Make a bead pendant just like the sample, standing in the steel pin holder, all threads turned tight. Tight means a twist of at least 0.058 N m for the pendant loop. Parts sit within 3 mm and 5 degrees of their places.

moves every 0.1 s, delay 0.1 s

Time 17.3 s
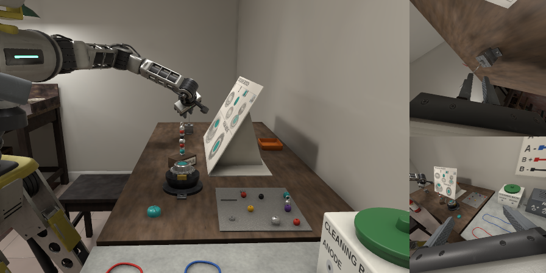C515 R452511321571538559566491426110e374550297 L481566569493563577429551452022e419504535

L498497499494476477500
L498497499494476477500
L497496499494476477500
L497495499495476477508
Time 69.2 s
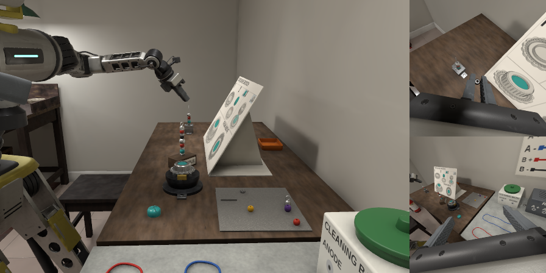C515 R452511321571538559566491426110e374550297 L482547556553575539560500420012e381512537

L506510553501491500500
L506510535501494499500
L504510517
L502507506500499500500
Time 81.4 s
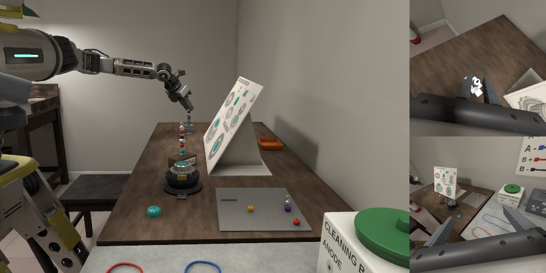C515 R452511321571538559566491426110e374550297 L484561577546577544569500427023e389509538

L498468472500504499500
L496475449500507499500e484508497
L497482436501509500500e488506498
L499488431501511500500e493502499
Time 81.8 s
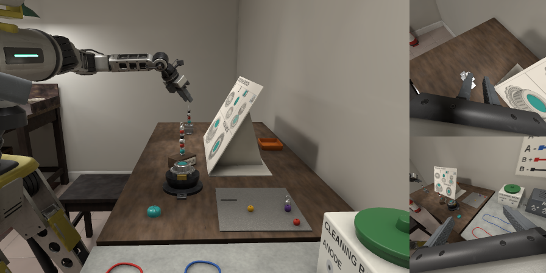C515 R452511321571538559566491426110e374550297 L484549565550576541564500423023e384511538

L501493430500511500500
L503494429500511499500
L506496428500512499500e519495502
L509497428500512499500e528493503
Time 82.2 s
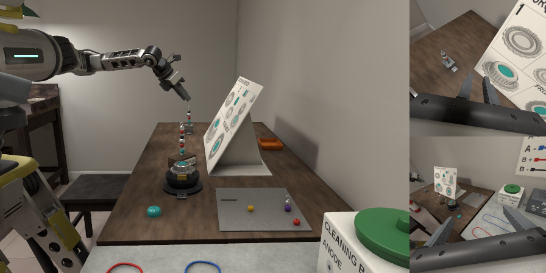C515 R452511321571538559566491426110e374550297 L484544535556575534551500414023e384510538

L511499429499512500500
L512500429500512500500
L514501430500512499500
L516503430500512499500
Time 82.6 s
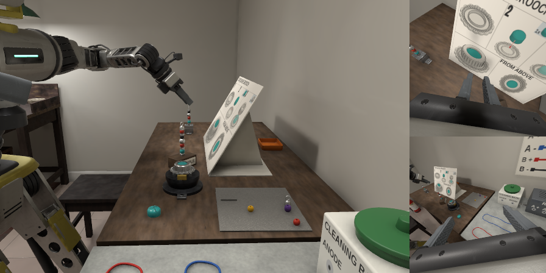C515 R452511321571538559566491426110e374550297 L488543504562574524536500407023e399505539

L519505431500512499500e565478482
L521506432500512499500
L523507433500511499500
L523510433499511499500
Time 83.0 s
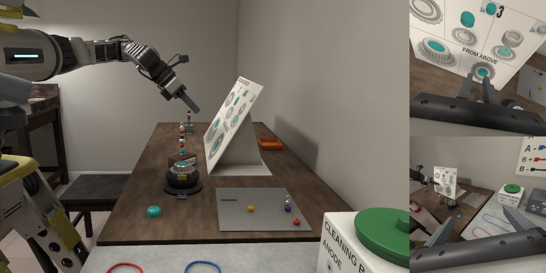C515 R452511321571538559566491426110e374550297 L496545475567573513519501402023e427496531

L526512434499512499500e553494457
L528513436500512499500e547497454
L529515437500512499500e541502453
L531517438499512499500e534507454
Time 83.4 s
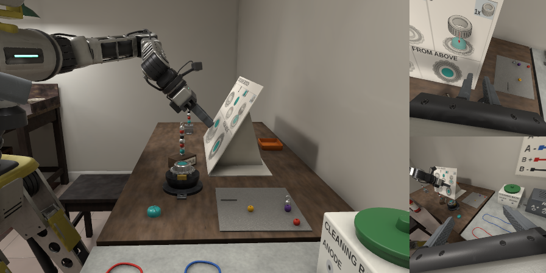C515 R452511321571538559566491426110e374550297 L507550446569572502502500400023e451493513

L533519440499512499500e529511453
L534521442500511499500e525515451
L536522444500511498500e520517452
L537524446499511498500e516520451
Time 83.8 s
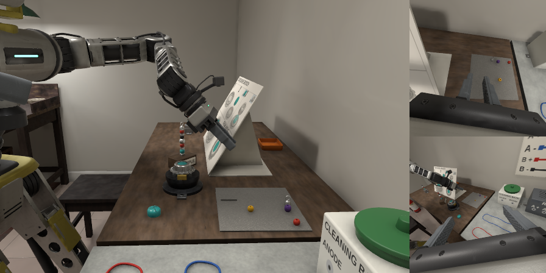C515 R452511321571538559566491426110e374550297 L520559420569572490486500401023e464497492

L538527448499511499500e511522450
L539528450500511499500e506523448
L537527457500509498500
L534525463499508498500
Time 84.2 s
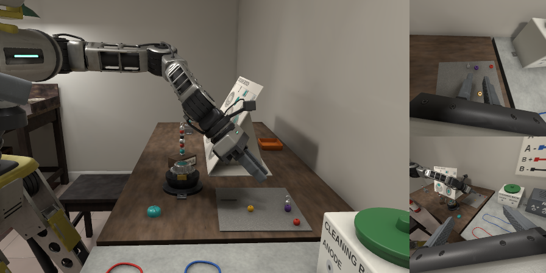C515 R452511321571538559566491426110e374550297 L536570396567571479471500404023e469507469

L526520473499506499500
L518512483500504499500
L512506492500503499500
L507504497
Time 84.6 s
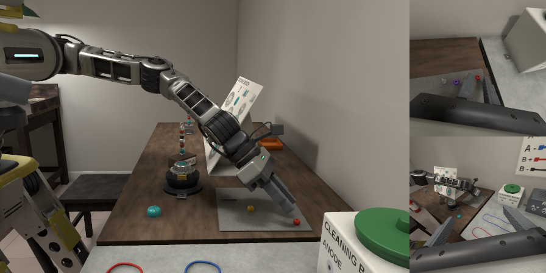C515 R452511321571538559566491426110e374550297 L547579383566570473462500407023e467516451

L504502500
hold
hold
hold
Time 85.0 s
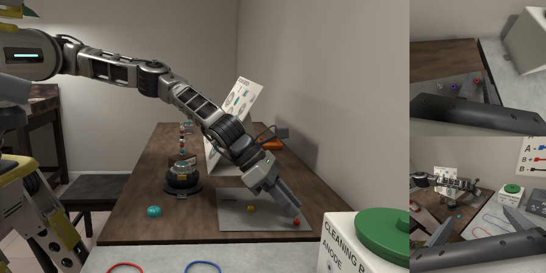C515 R452511321571538559566491426110e374550297 L548580382566570472461499408023e466518448

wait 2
L503506499
L506511498
L504512497
L502509499
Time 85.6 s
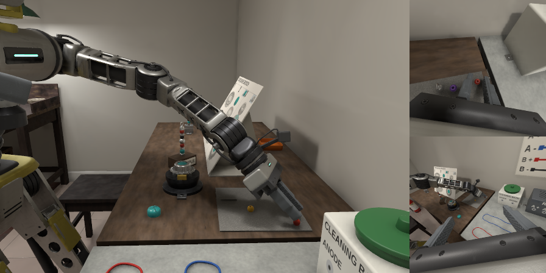C515 R452511321571538559566491426110e374550297 L550582382566570472461500408023e465520445

L501506499
L500504500
hold
L500500500500500499485
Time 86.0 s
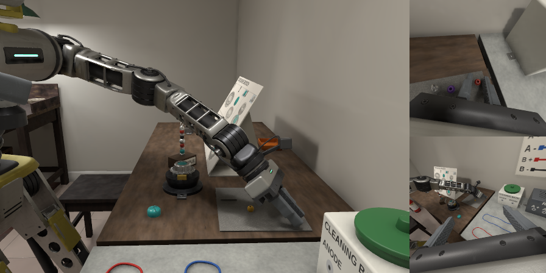C515 R452511321571538559566491426110e374550297 L550585381566570472461500408023e463522442

hold
hold
hold
L500497501
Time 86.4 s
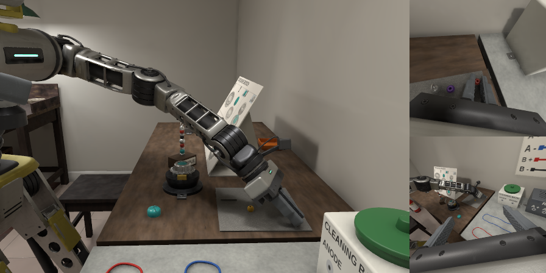C515 R452511321571538559566491426110e374550297 L550585381566569472461500408013e463522442

L498485503
L494473507501499501500
L486471516501497501500
L478475525500495500500
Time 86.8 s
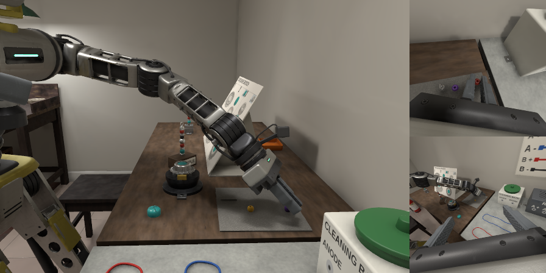C515 R452511321571538559566491426110e374550297 L548577383566570473462500408013e466517448

L474478531499494500500
L469476538500492501500e502473549
L464473546500490501500e498472552
L461473552500490501500e492474554
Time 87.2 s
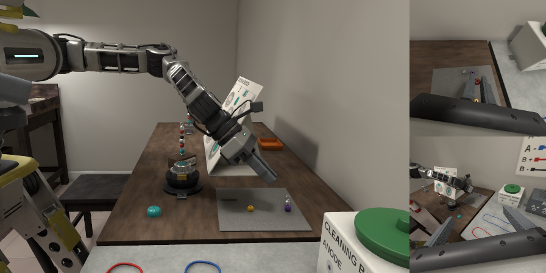C515 R452511321571538559566491426110e374550297 L536567398569570480472500404013e469506468

L462474555500490500500e487478553
L464478556501489501500e483482551
L465478558501488501500e479484549
L466480560500488501500e475489547
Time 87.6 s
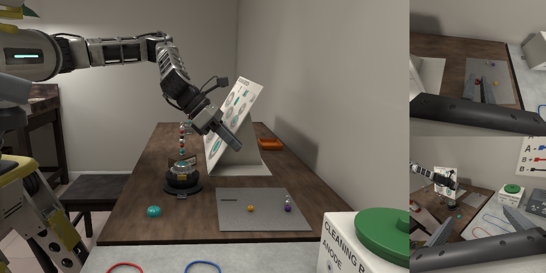C515 R452511321571538559566491426110e374550297 L520556422571570490486500401013e464496491

L468483561500489500500e469491549
L470485563500489500500e463494549
L470487565501488501500e458498547
L472489566501488501500e452503545
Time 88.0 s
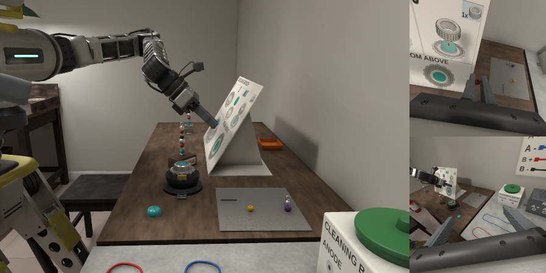C515 R452511321571538559566491426110e374550297 L506548448572569502503499400013e451492513

L474491567501488501500e446508542
L476493568500488501500e439512538
L478494569500488500500
L480496569501488500500
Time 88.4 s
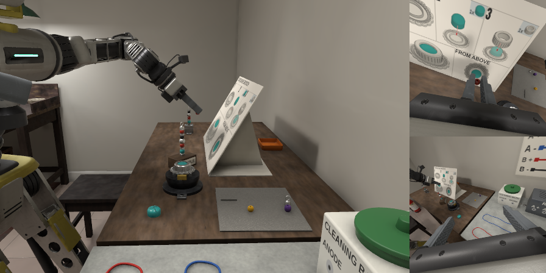C515 R452511321571538559566491426110e374550297 L496544477570570514520499402013e428495531

L482498570501488501500
L484500571500488501500
L485501571500488500500
L487502571501488500500e454520497
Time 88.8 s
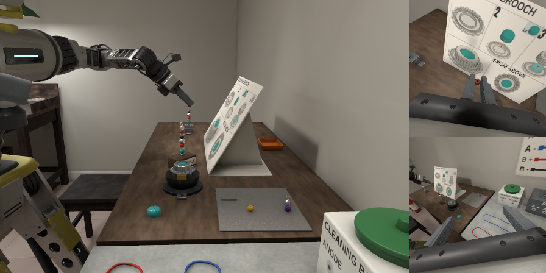C515 R452511321571538559566491426110e374550297 L488543507566570526537500407013e399506539

L490503571501488500500
L493505571500488500500
L494507571500488500500e483508496
L496508570500489500500
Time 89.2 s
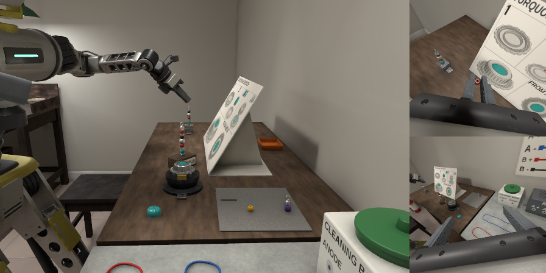C515 R452511321571538559566491426110e374550297 L484545538561570537553500415013e383512537

L498509569501489500500
L501509567501490500500
L503509561500491499500e511498502
L503509543500493499500
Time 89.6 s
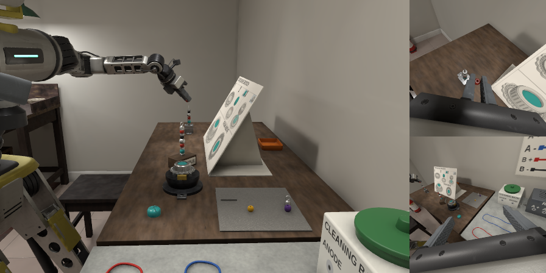C515 R452511321571538559566491426110e374550297 L484549567554570546565500424013e381512537

L503510523501496500500
L502508508
L501505502
hold
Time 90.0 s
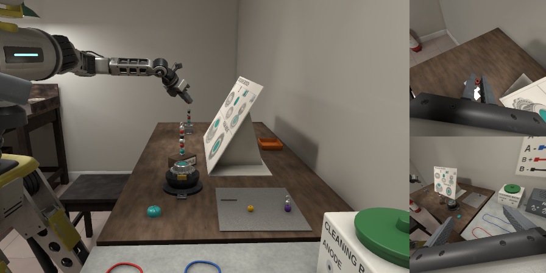C515 R452511321571538559566491426110e374550298 L484553577552570549569500427013e385512538

hold
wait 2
L500503500
L500506499
L500507500
